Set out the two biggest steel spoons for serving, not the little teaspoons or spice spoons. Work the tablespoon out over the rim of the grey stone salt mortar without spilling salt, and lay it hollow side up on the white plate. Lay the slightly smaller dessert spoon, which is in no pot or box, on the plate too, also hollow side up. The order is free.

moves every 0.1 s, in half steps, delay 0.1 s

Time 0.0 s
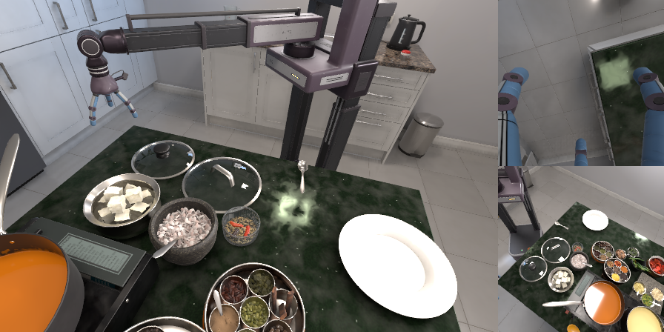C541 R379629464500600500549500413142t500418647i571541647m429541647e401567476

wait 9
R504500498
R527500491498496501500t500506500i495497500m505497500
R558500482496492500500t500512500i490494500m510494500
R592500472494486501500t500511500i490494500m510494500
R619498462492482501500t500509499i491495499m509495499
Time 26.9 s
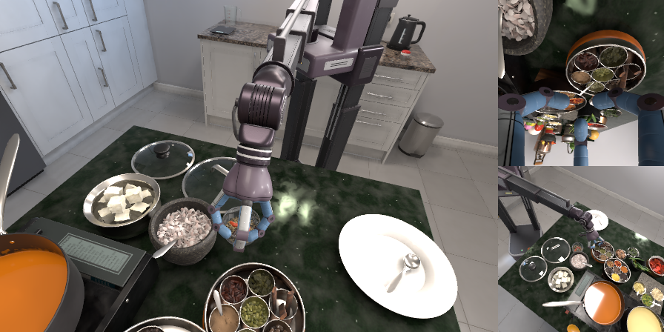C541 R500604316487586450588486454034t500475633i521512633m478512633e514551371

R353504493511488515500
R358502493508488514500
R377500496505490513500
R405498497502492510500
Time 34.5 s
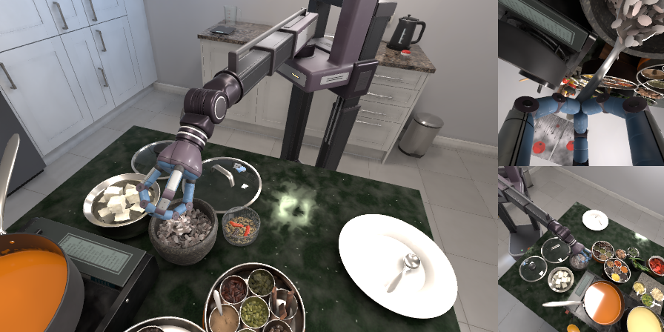C541 R466596323472548417595500468004t500490632i508505632m491505632e492566396

R509450527473500509500
R510450528475500506500
R510450528475500506500
R510448528475500508500
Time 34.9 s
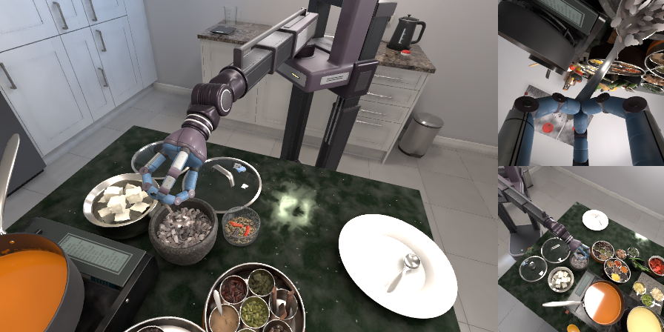C541 R467588327470536411595500468004t500490632i508505632m491505632e495566404

R509450527475500508500
R509458522479500507500
R507468517484500504500
R505482511
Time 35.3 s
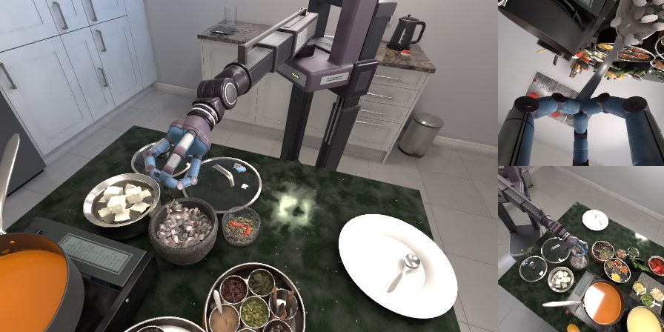C541 R469581331469524408595500468004t500490632i508505632m491505632e497566410

hold
hold
hold
hold
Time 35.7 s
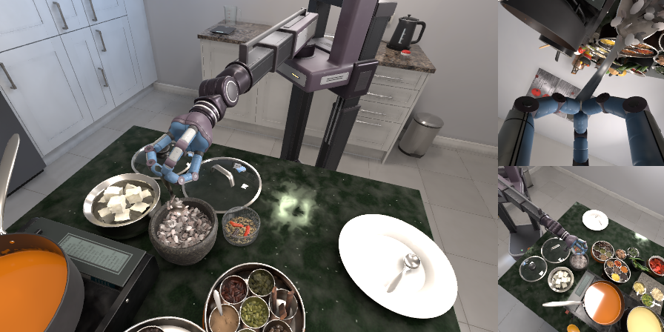C541 R469579332469521407595500468004t500490632i508505632m491505632e498566412

hold
hold
R500496500
R500486500e500488500
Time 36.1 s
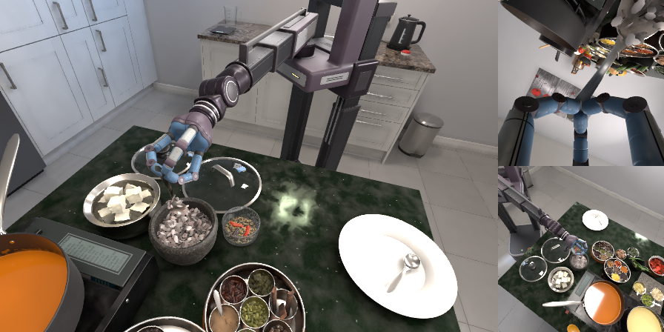C541 R469579332469521407595500468004t500490633i508505632m491505632e498566412

R500470500e500472500
R500452500e500456500
R500434500e499444503
R500424500e499438503
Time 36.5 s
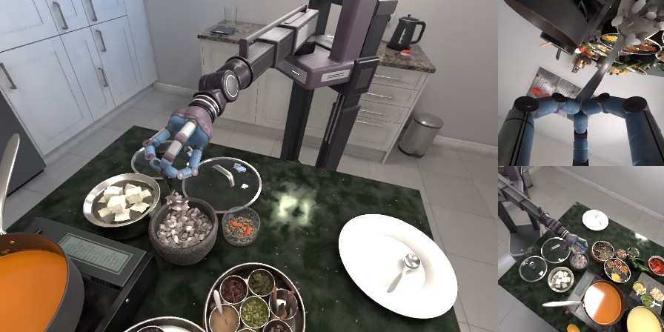C541 R469575332469520407595500468004t500490633i508505632m491505632e498563412

R500424500e499436503
R498428501e499436503
R498430501e498436501
R500434500e500436500
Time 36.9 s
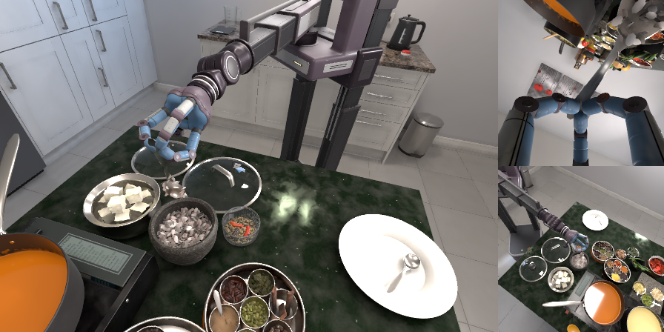C541 R469564332469519407595500468004t500490633i508505632m491505632e498553412

R500444500e499436498
R500460500e499454498
hold
R500492500
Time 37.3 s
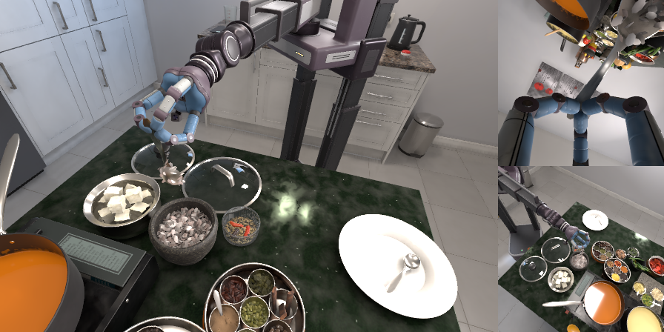C541 R469556332469520407595500468004t500490633i508505632m491505632e498544412

hold
hold
R498520490510500498500
R493542479521500493500
R488570466535500490500
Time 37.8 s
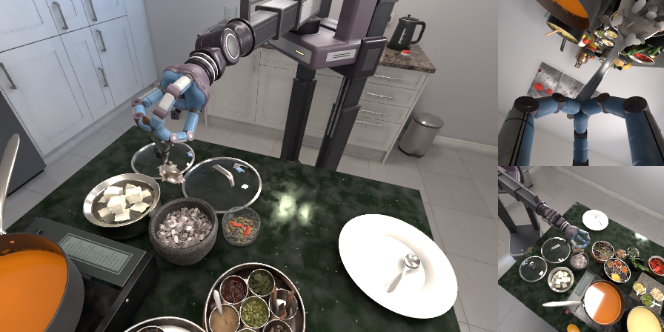C541 R469556331469521407595500468004t500490633i508505632m491505632e498543411

R484586457542500486500
R482594453548500484500
R482596453551500483500
R482596453551500483500
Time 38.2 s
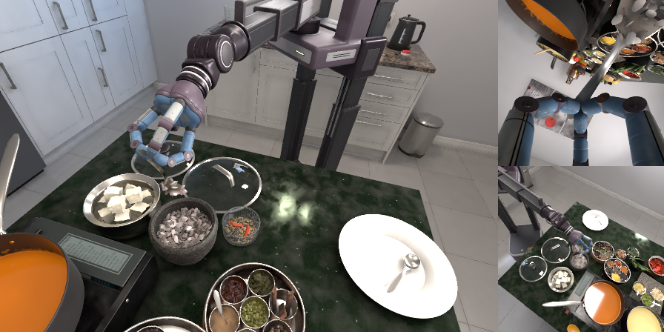C541 R467568326471540413595500469004t500490633i508505632m491505632e494543402

R483592455553500482500
R486588456551500483500
R486582458554500484500
R492576460552502484500
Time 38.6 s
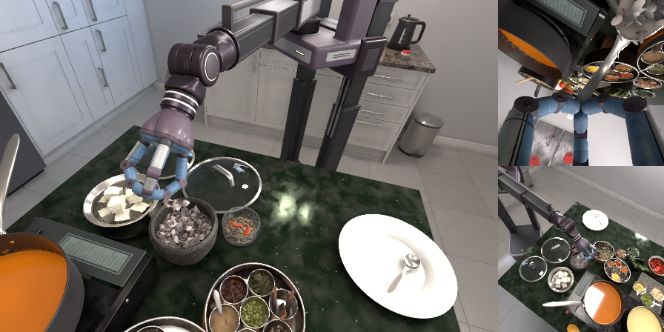C541 R465582319476565427595500469004t500490633i508505632m491505632e489543387

R500568465551502483500
R535556474543506484500
R572540485534510483500
R612520498518514486500
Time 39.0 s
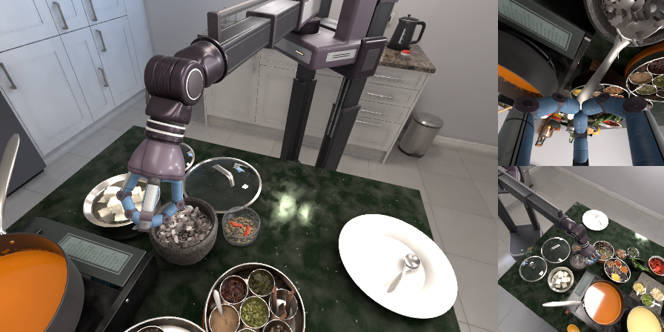C541 R465594314482583447595500468004t500490633i508505632m491505632e485543370

R636504507501516487500
R648494515490516487500t500500499
R650490516485516485500
R653492517488516483500
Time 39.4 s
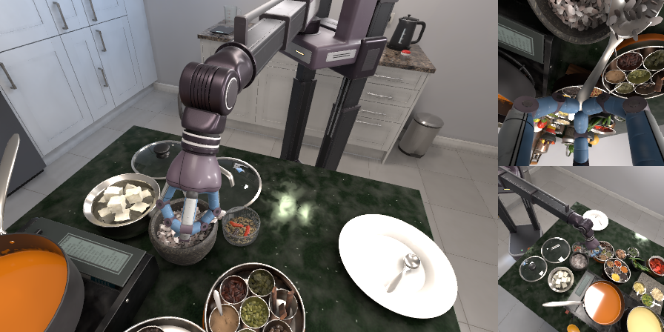C541 R483596314485587453592495460005t500489633i509505632m491505632e500543367

R652496516491516480500
R655498517495516478500
R655500517498516479500
R653500517498516479500
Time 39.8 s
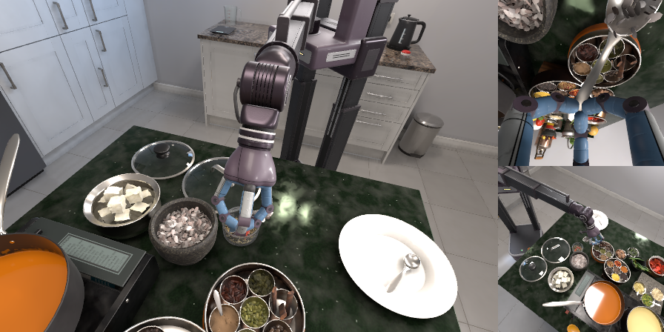C541 R507595316488585449587484453005t500488633i509505632m491505632e519543372

R653502517498516479500
R654502515498516479500
R654504515502516480500
R651512514512518482500
